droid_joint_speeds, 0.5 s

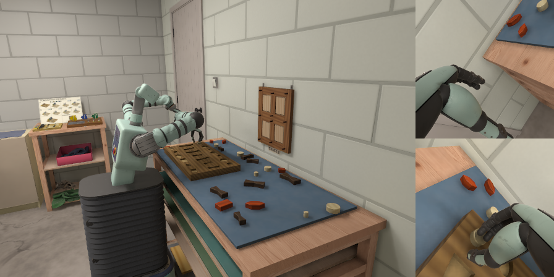R joints 122 18 -82 87 101 -103 129, 509 139 71, 1 0 -100, 100 1 1, 25, tips 13 20 105, 18 57 105, 4 57 104. L joints 96 116 -74 103 131 -67 14, 497 459 146, 0 -1 -100, -97 25 0, 81, tips 13 10 103, 18 -89 104, 3 -90 105. Torso joints 141. Base. Camera -102 -1505 568, 37 89 -27, 92 -40 -3

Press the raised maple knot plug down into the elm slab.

[-0.04, -0.01, -0.02, -0.01, -0.06, 0.03, -0.01, 0.65, 0.000, 0.000, 0.000, -0.002, 0.004, 0.000, 0.001, 0.002, 0.002, 0.00, -0.02, 0.00, -0.02, 0.00, 0.00, 0.00, 0.00, 0.000, 0.000, 0.000, 0.000, 0.000, 0.000, 0.000, 0.000, 0.000, -0.001, 0.000, 0.000, 0.000]
